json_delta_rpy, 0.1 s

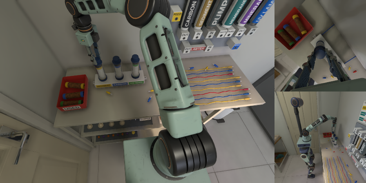R 582 290 225, 0 0 -100, 91 -42 0, 39. Base. Head -8 57. Camera -11 127 742, 54 -7 -84, -13 -99 0

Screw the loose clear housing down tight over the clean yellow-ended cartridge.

{"arm": {"rotation": {"roll": 0.2, "pitch": 0.0, "yaw": -0.4}, "grip": 0.21}}
